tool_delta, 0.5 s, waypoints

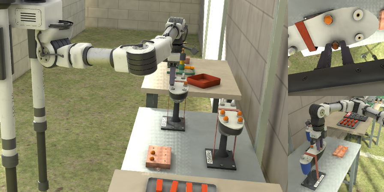R 141 478 1619, 0 100 1, -9 1 -100, 22. Base. Camera 1390, 2 32 95, 100 -5 0

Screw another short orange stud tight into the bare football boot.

R500500500500500423479 B500500500
